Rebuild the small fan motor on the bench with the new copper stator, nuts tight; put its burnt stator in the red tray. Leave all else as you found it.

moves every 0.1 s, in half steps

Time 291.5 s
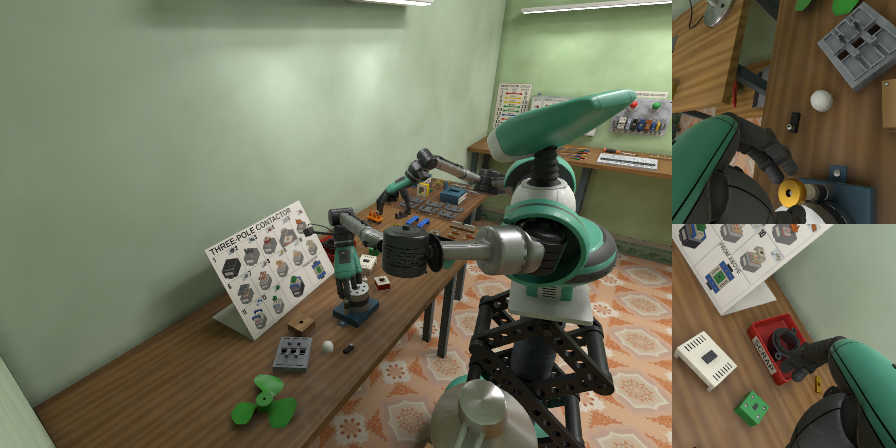C526 R555639562500600500401500512088t515495625i524598625m507598626r490540566l479539559e650625592 L507663473512598515502485599026t514474624i523434625m506433625r490458558l478459553e538596418

hold
Lt501500500i500504500m501505500r500502508l501502507
Le500490502
Li500504500m500505500r500501506l501501505
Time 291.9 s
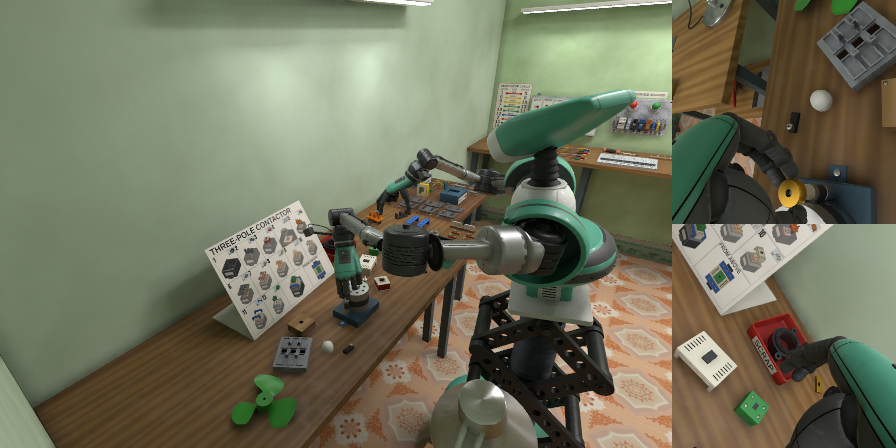C526 R555639562500600500401500512088t515495625i524598625m507598626r490540566l479539559e650625592 L507663473512598515502485599022t515474624i523437625m507437625r490460566l479461559e538595418

Li500504500m500505500
Li500504500m500505500
Li500504500m500501500
Lt500495499i500501499m500502498
Lt501489498i499502499m500504498r500500498l500500498
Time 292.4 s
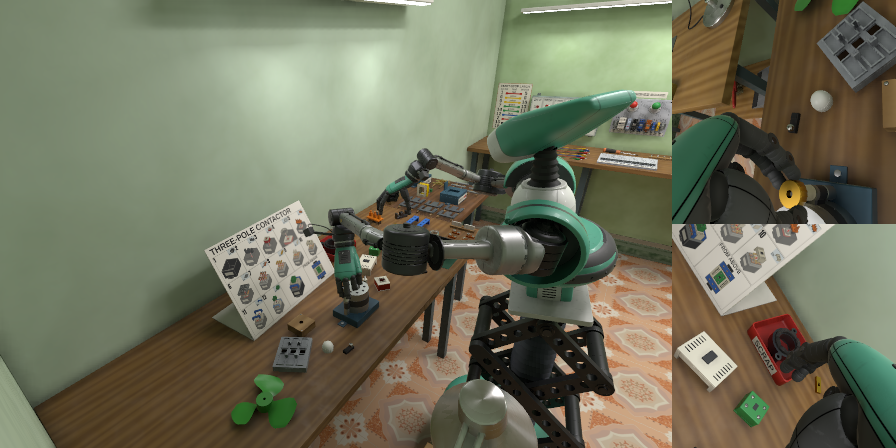C526 R555638562499600500401500512088t515495625i524598625m507598626r490540566l479539559e650625592 L507663473512598515502485599020t515474624i524440625m506439625r490460566l479461560e538594418

Lt501486497i499504498m500506497r500500497l501500497
Lt501490498i499504499m499505498r500500497
Li500505499m499506498r500500497l501499497
L500500500r500500497e502490500
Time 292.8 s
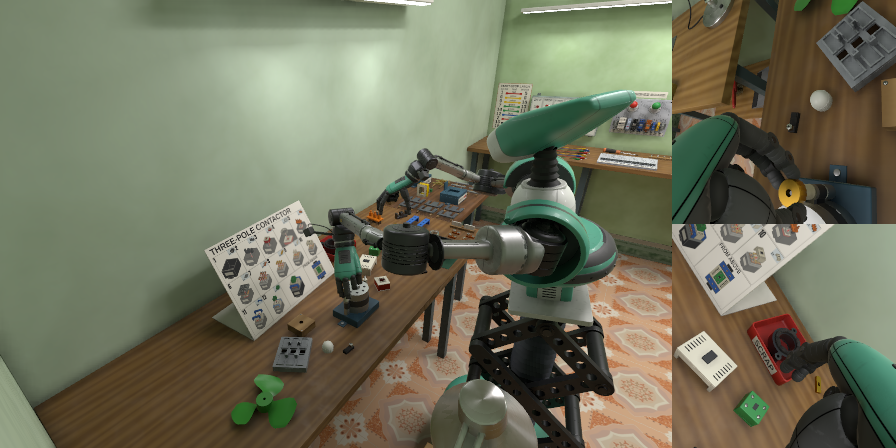C526 R555639562500600500401500512088t515495625i524598625m507598626r490540566l479539559e650625592 L507663473512598515502485599018t515472624i524440625m506439625r490460562l479460556e538594418

L500500500502524504500r500500497l500500498e504482490
L500500500508564512500r500500497l500500498
L500500500513596516500
L500500498513608518500t499490498r500499497l500499498
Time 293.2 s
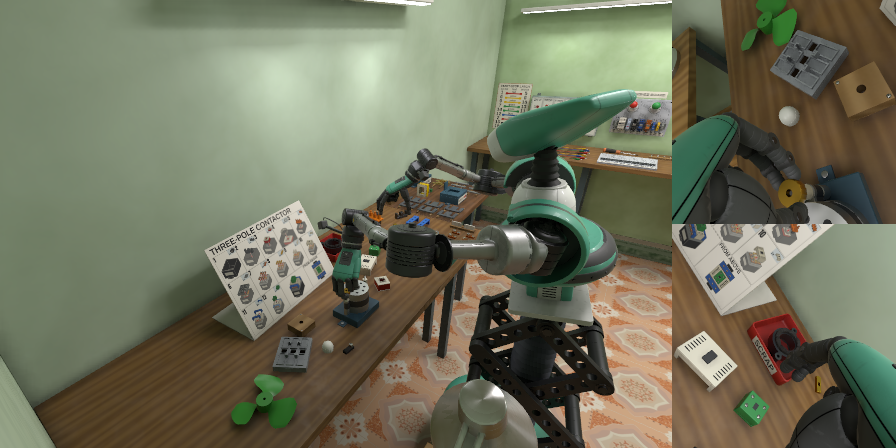C526 R555639562500600500401500512088t515495625i524598625m507598626r490540566l479539559e650625592 L506663473512598515550481585018t517473624i524440625m506440625r490460559l479460554e539591411

L500500500513610518500t499488497i499505498m500506498l500499498
L500500500513610518500t498486496
L502500498513610516500t498485496i498506498m500506498r500499499l500499499
L502500498515610516500l500499499e547512404
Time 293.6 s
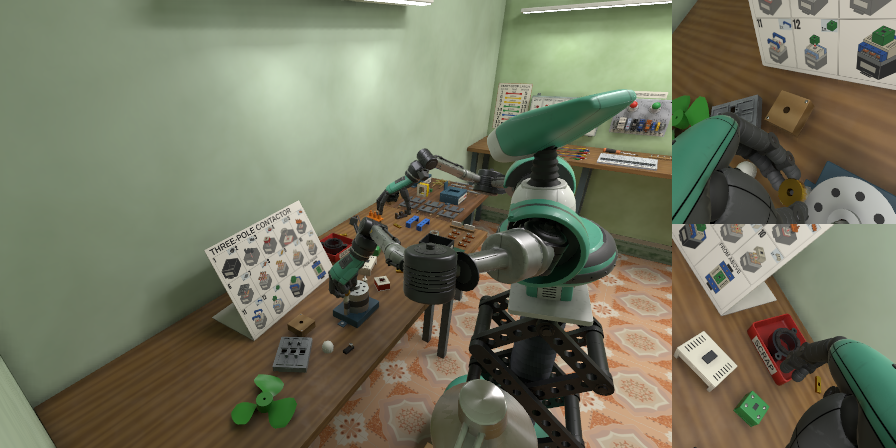C526 R555639562500600500401500512088t515495625i524598625m507598626r490540566l479539559e650625592 L506663474512598514596485522017t517472624i524440625m506440625r490459557l478459552e545593393

L502500498515610518500t498486496r499499499
L502500496515610518500m500507497r499499499
L500500496512586514500
L500500496508544508500t497489497i499508497r500499499
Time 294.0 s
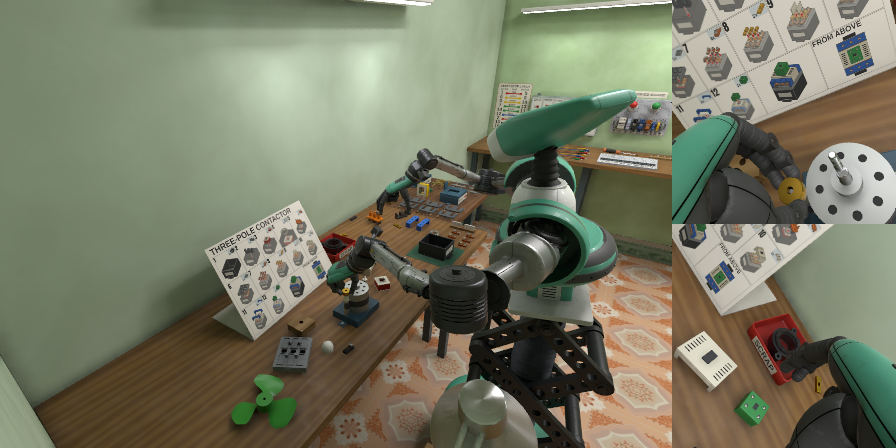C526 R555639562500600500401500512088t515495625i524598625m507598626r490540566l479539559e650625592 L507663474512598514589496455017t517471624i523439626m506439626r490458556l478458551e554596379

hold
hold
hold
L500502496504530502500t497481494i498512496m500512495r500500501
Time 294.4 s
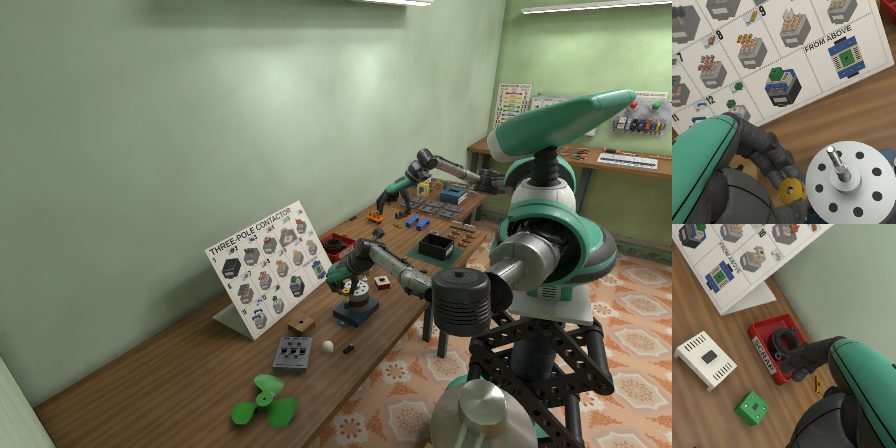C526 R555639562500600500401500512088t515495625i524598625m507598626r490540566l479539559e650625592 L507663474511598515588497452017t516470624i524439625m506439626r490457556l478458551e555597378

L500502496506562506500t499473490i497516494m499516493
L500500496508574510500t499473489m499517492r500499500
L500500496510572510500t499474490
L498500496510572510500
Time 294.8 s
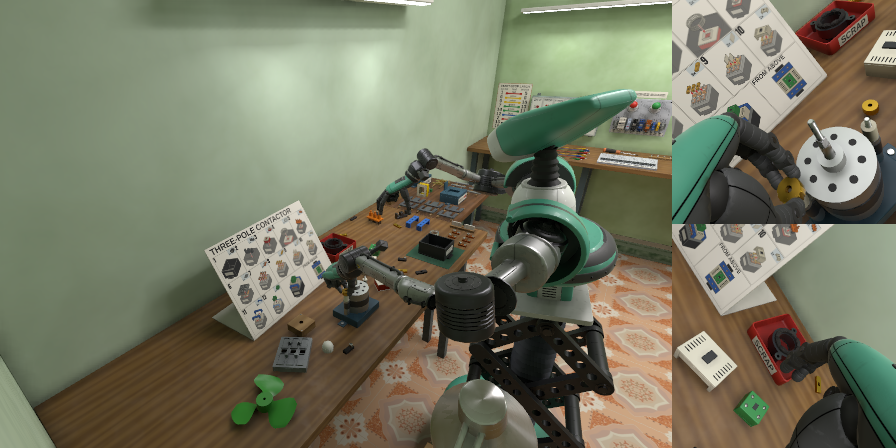C526 R555639562499600500401500512088t515495625i524598625m507598626r490540566l479539559e650625592 L507663473512598514552506415015t516468623i524439626m505439626r490457556l478458551e556598376

L498500496510576512500t499476490i497517493
L498500496512582512500
L498500498512586512500
L498498498512584512500t499477491m501519490
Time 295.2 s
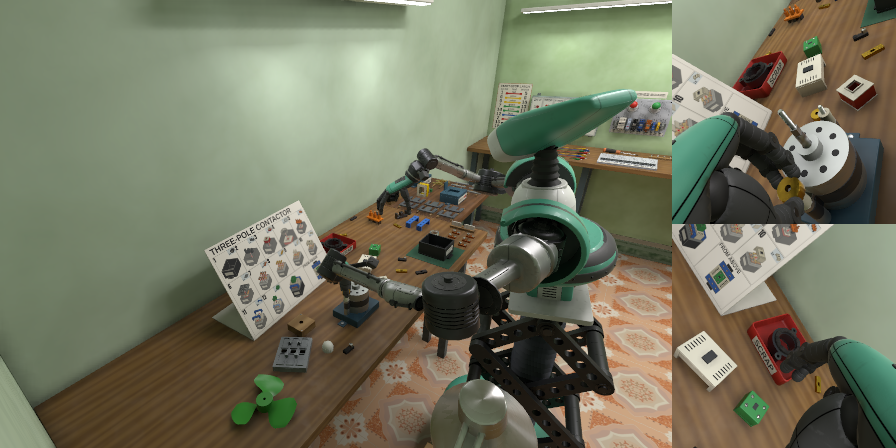C526 R555639562499600500401499512088t515495625i524598625m507598626r490540566l479539559e650625592 L507663473511598514495514401015t515468623i524439626m505438626r490457556l478458551e552602381

L498498500510554506500
L498498500506522500500
hold
hold
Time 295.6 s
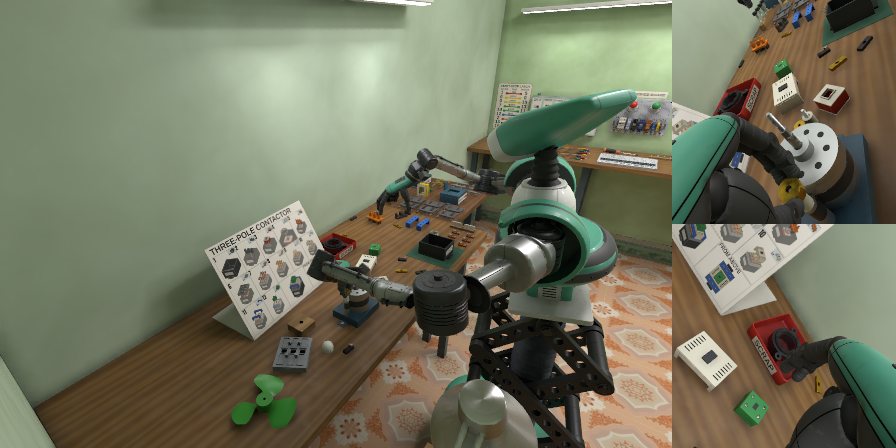C526 R555639562499600500401500512088t515495625i524598625m507598626r490540566l479539559e650625592 L507663473511598515478517404015t515469623i524439626m510437627r490457556l478458551e549604386

L498498498504522502500
L498498498506544506500
L498498498506556508500e474502547
L500498498506554506500
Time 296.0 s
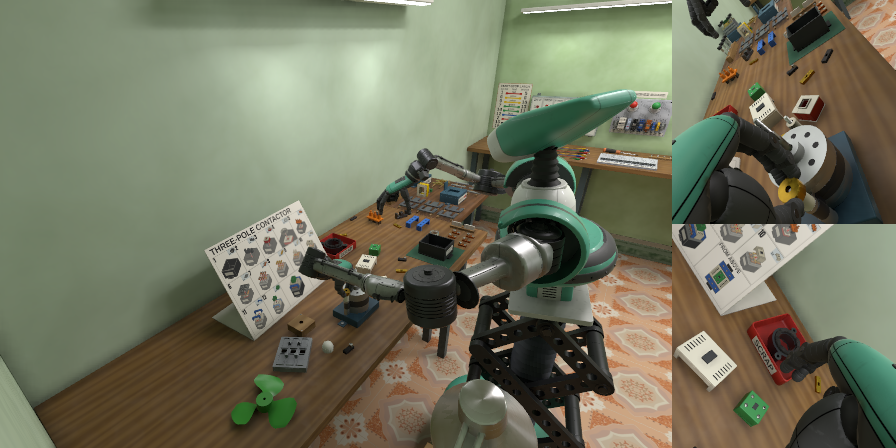C526 R555639562500600500401500512088t515495625i524598625m507598626r490540566l479539559e650625592 L507663473511598514449518416015t515468623i524439626m510437627r490457556l478458551e546604391

L500498498506534504500
L498498498504514500500
hold
Lt500477491
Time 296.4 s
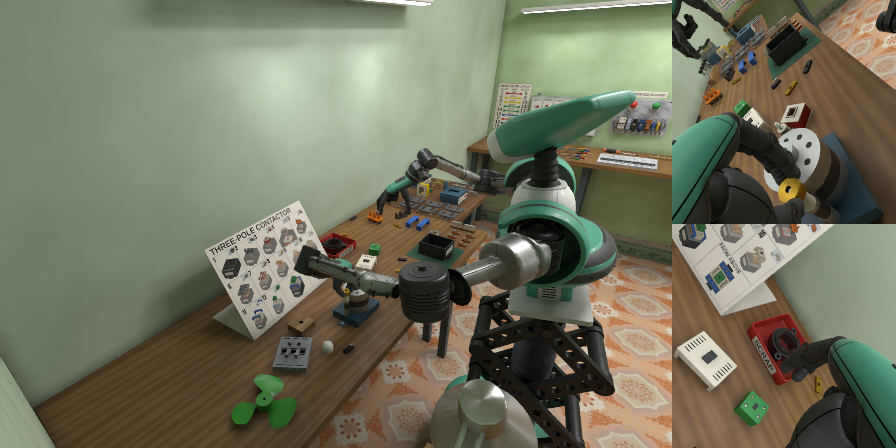C526 R555638562499600500401499512088t515495625i524598625m507598626r490540566l479539559e650625592 L507663473511598515440518422015t515469623i524439625m510437627r490457556l478458551e544605395

L498498498500504498500
L498498498502522502500
L500498498506542506500
L500498498508554506500t501477492m495521489
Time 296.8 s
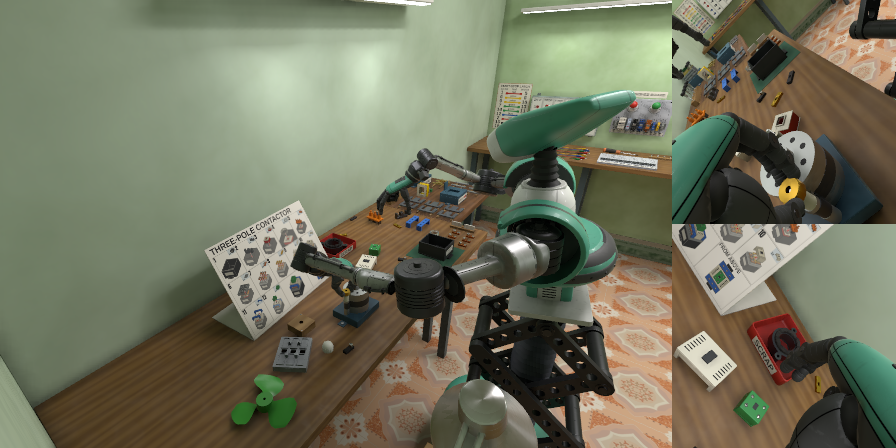C526 R555639562499600500401500512088t515495625i524598625m507598626r490540566l479539559e650625592 L507663473511598515426518435015t516469623i524439625m509438627r490457556l478458551e542605399

L498498498506554506500e482500557
L498498500504536504500
hold
L498500500t498477492m503517490
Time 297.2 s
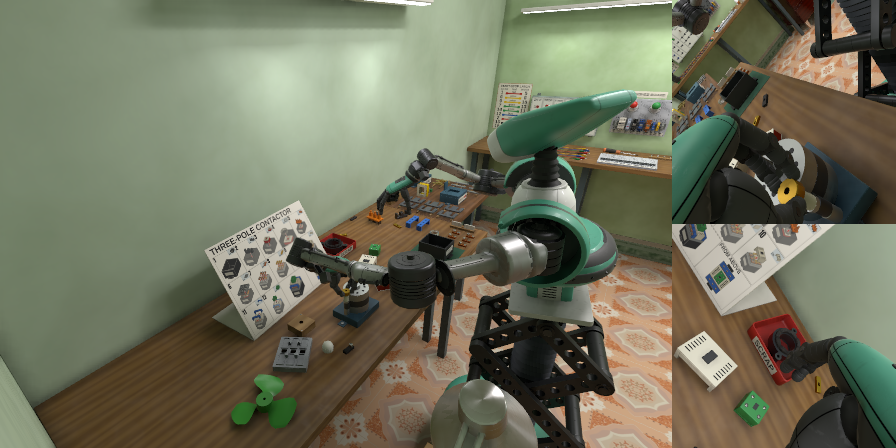C526 R555638562499600500401499512088t515495625i524598625m507598626r490540566l479539559e650625592 L507663473511598515413517453014t518468623i523439625m501440626r490457556l478458551e540605406

hold
L498500500500504500500t497477492m504518490
L498500502502522502500
L498500502506544506500
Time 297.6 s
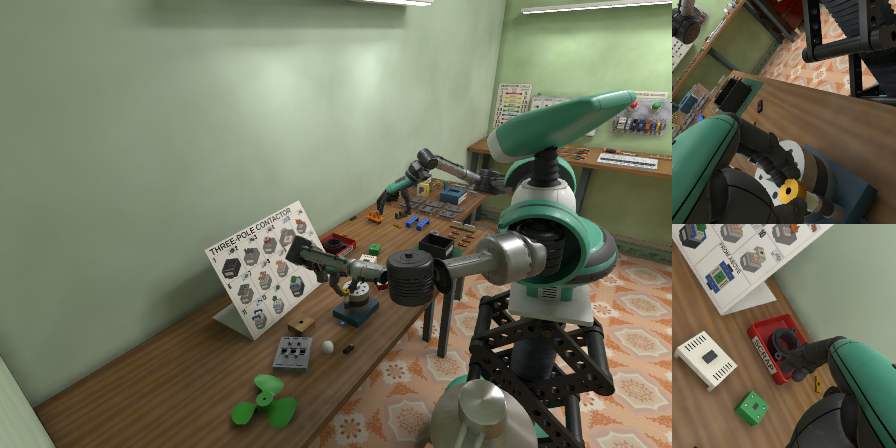C526 R555638562499600500401499512088t515495625i524598625m507598626r490540566l479539559e650625592 L507663473511598515409516462015t518470624i524440625m510439626r490457556l478458551e539605408

L498500498506554508500t495476491m496518490
L498502498506554506500e492494550
L498502500504536504500
L498500502i498514494m501519489
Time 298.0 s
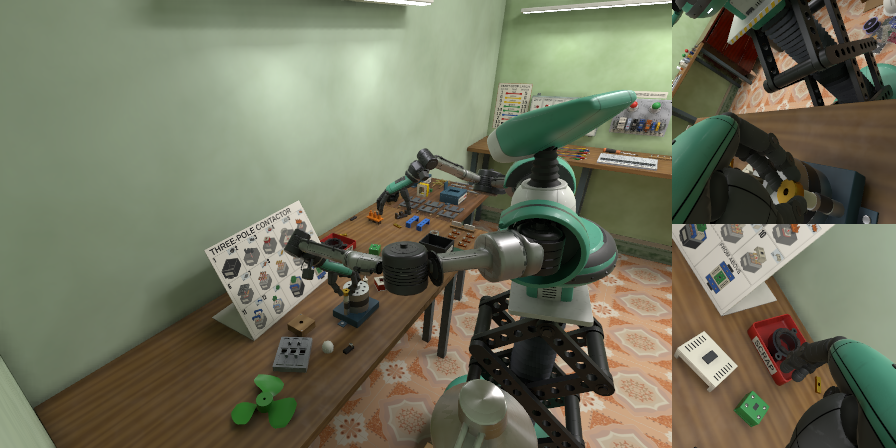C526 R555638562499600500401500512088t515495625i524598625m507598626r490540566l479539559e650625592 L507663473512598515401513491013t518468623i523442625m503439626r490457556l478458551e538605416

hold
Lt493478492m501519490
Lt493477491i496512495m497518491
L498500500500504500500
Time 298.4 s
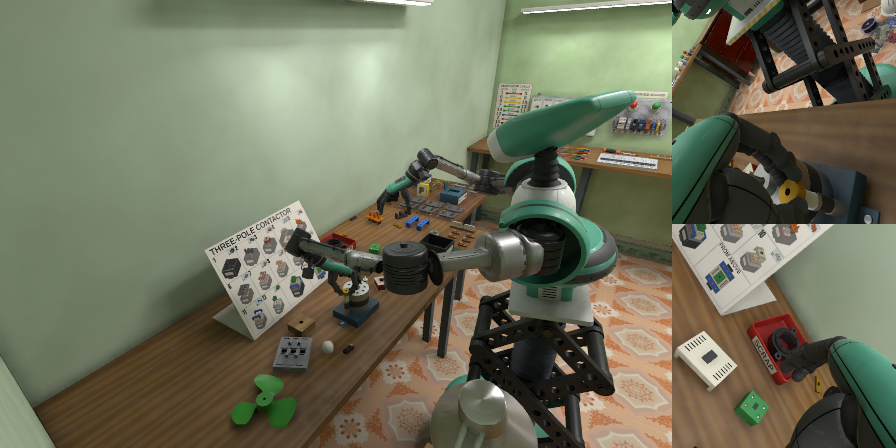C526 R555638562499600500401499512088t515495625i524598625m507598626r490540566l479539559e650625592 L507663473511598515401512492014t518469624i524442624m509438626r490457556l478458551e538605416

L498502502502528504500
L498500502506556508500
L498500504508570510500
L498502504508568510500t492477491m498520490e497488536
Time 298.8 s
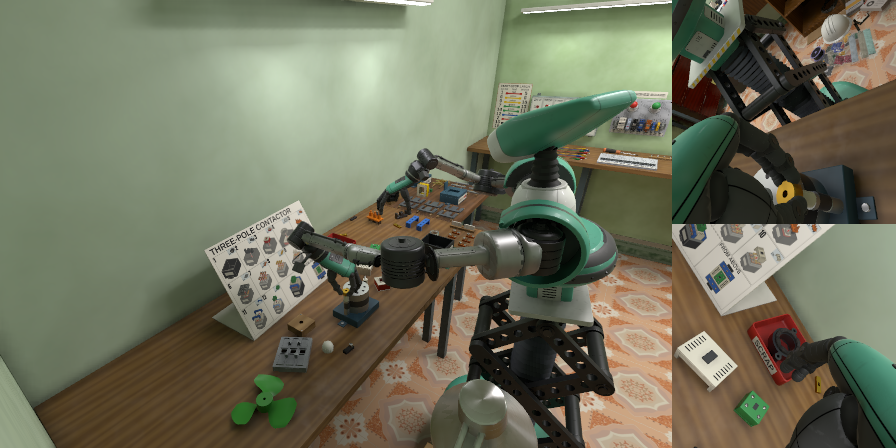C526 R555638562499600500401499512088t515495625i524598625m507598626r490540566l479539559e650625592 L507663472511598515403508524013t518468623i523443624m508438626r490457556l478458551e538604421

L500500506504546506500i499510496m497521489
hold
hold
Lt491479491i499503499m499521488
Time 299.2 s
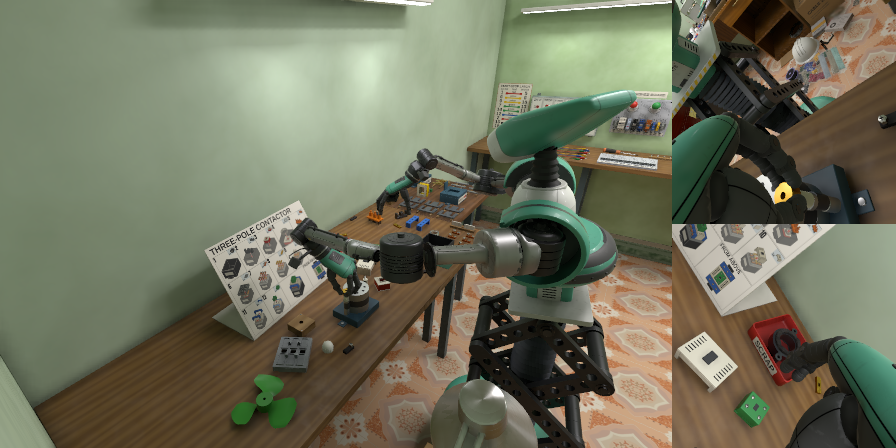C526 R555638562500600500401500512088t515495625i524598625m507598626r490540566l479539559e650625592 L506663472512598514410505542009t519467623i523447622m506438626r490457556l478458551e537603424

Lt493484494i499502499m500517491
Lt497495499i500501500m501506498
Lt500501500i500499500m501500500
Lt500502500i500499500m499499500
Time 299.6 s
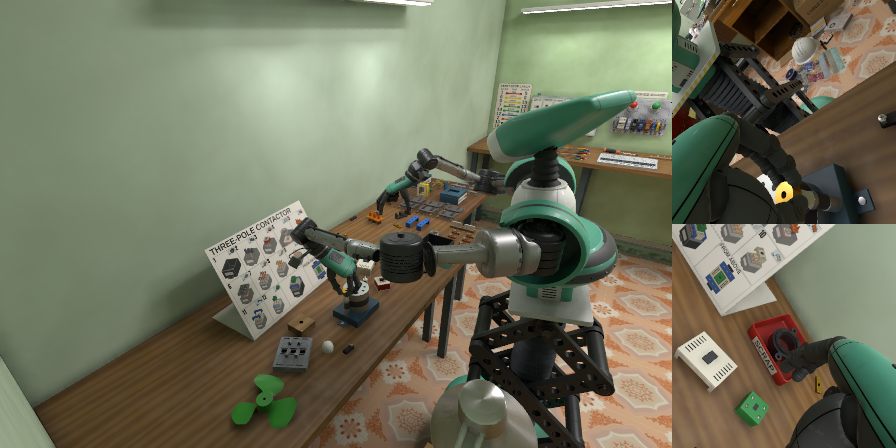C526 R555638562500600500401500512088t515495625i524598625m507598626r490540566l479539559e650625592 L506663472512598514410504543012t520468623i524446623m506437626r490457556l478458551e537603424

Lt499502500i500498500m499499500
Lt499502500i500498500m500499500
Lt498506500i500492501m500494499r500501501l500501501
L504498508t497507501i501488502r500500503
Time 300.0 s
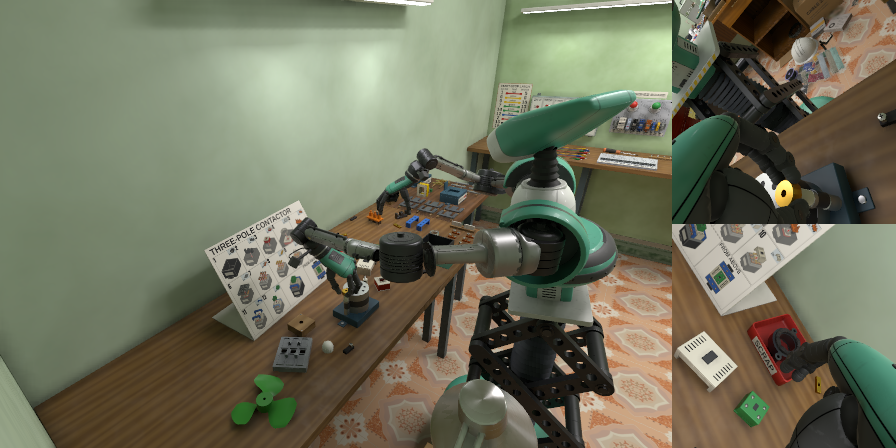C526 R555639562500600500401500512088t515495625i524598625m507598626r490540566l479539559e650625592 L506663472512598514410504543018t519471623i524443623m506434626r490457556l478459551e537603424

Lt497505501i500485502r500501504l501502505
Lt497501501m500499500r500503505l501501504
Li499497501m500501500r500502506
Li500501501l501501503
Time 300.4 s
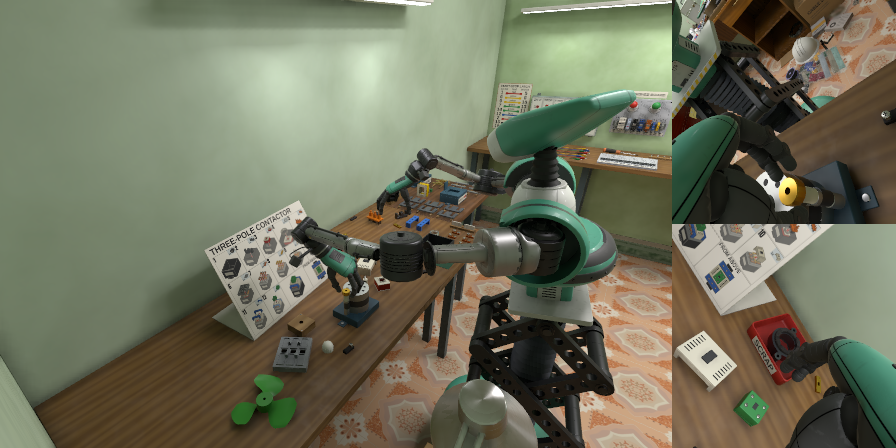C526 R555639562500600500401500512088t515495625i524598625m507598626r490540566l479539559e650625592 L507663473512598514410505543030t515475625i524429625m506431625r490460563l479460556e537603425

L500498500i500502500
Lr500500502l500501502
L502492500l500500502
L502468500
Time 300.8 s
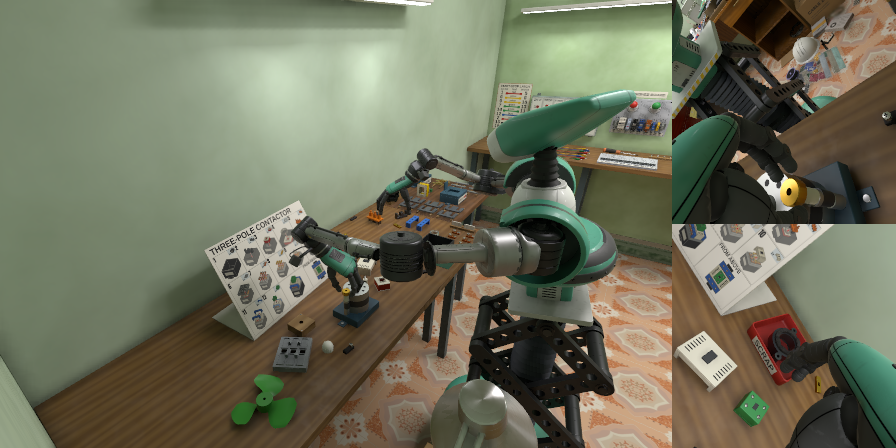C526 R555639562500600500401500512088t515495625i524598625m507598626r490540566l479539559e650625592 L507662473512598514410505543029t515475625i524431625m506431625r490460566l479461559e537602424

L502440504500496500500e500466496
L507416520498482500500e500450504
L511410540494466500500e502452512
L520436567490440498500e502472514
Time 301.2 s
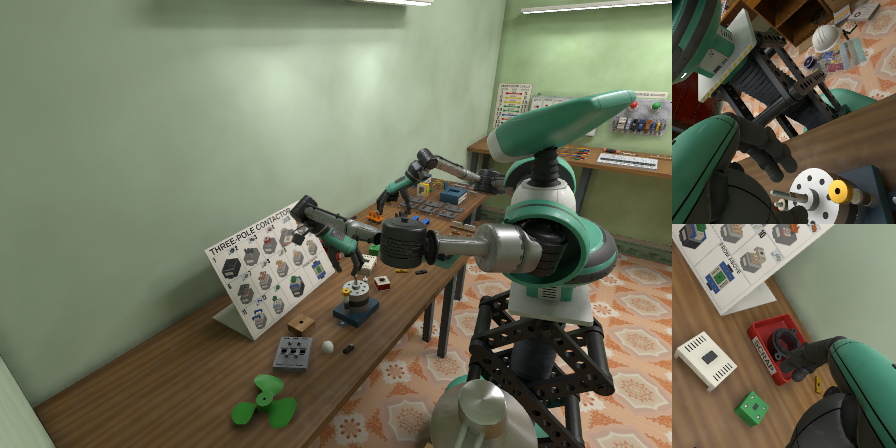C526 R555638562499600500401500512088t515495625i524598625m507598626r490540566l479539559e650625592 L508645479509599514404505526029t515475625i524431625m506431625r490460566l479461559e538594425

L527478591486420498500e502488512
L530518601486410500500e498502504
L530542601488410502500e500510490
L529562595492416502500e498516490
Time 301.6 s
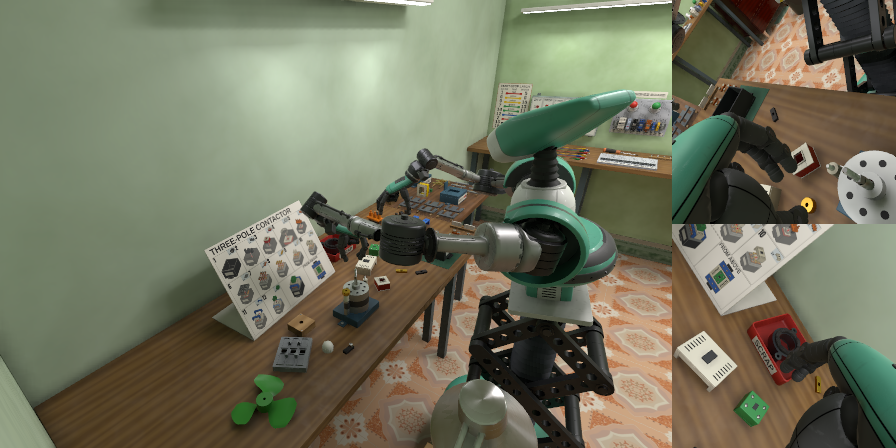C526 R555639562500600500401500512088t515495625i524598625m507598626r490540566l479539559e650625592 L513648497502600507404504472029t515475625i524431625m506431625r490460566l479461559e538593426

L527574587494422502500e500516490
L523586577496432504500
L518592565498442506500
L514584544500460504500
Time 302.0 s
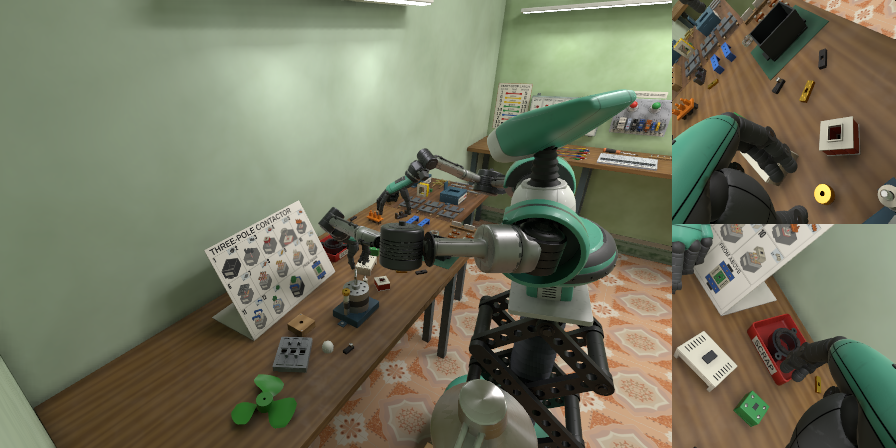C526 R555639562500600500401500512088t515495625i524598625m507598626r490540566l479539559e650625592 L517664513497600502429499430029t515475625i524431625m506431625r490460566l479461559e538598427

L509566524502478504500
L504538508502490502500
L502514502
hold
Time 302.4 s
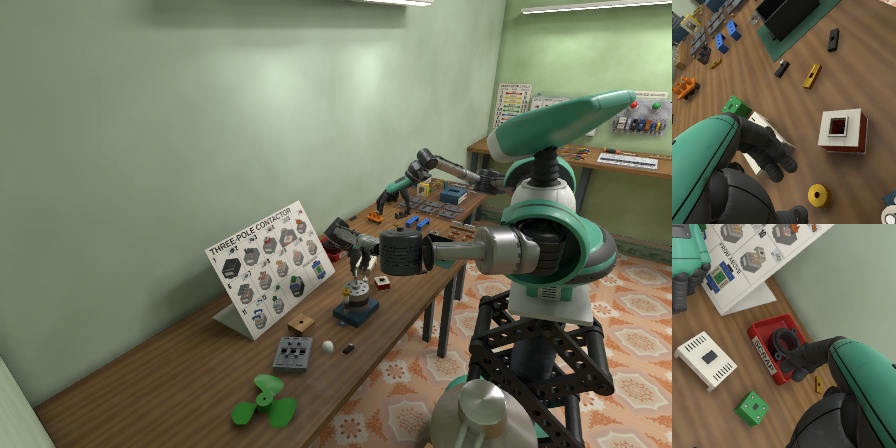C526 R555639562500600500401500512088t515495625i524598625m507598626r490540566l479539559e650625592 L518673516496600502437499423029t515475625i524431625m506431625r490460566l479461559e537601427

hold
L502522502500502502500t500501500e500502508
L504544502
L506554502
